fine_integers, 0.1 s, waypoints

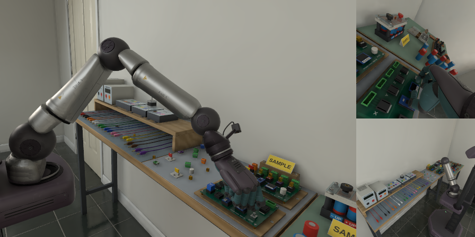R 433 -475 29, 11 -1 -99, 0 -100 1, 12, tips 18 28 106, 18 66 108, 7 44 71, -10 41 61, -22 40 56. Base. Camera -24 -720 375, 65 72 -24, 75 -66 6
43293,-47452,2859,31315,-64,1676,1237,1761,2774,10583,1780,6605,10765,656,4416,7060,-983,4064,6121,-2200,3988,5566,0,0,0

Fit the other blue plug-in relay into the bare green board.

43304,-47446,3461,31382,-85,1560,1278,1681,2776,10662,1681,6704,10809,657,4309,7392,-981,4042,6444,-2131,3902,5977,-8,25,0
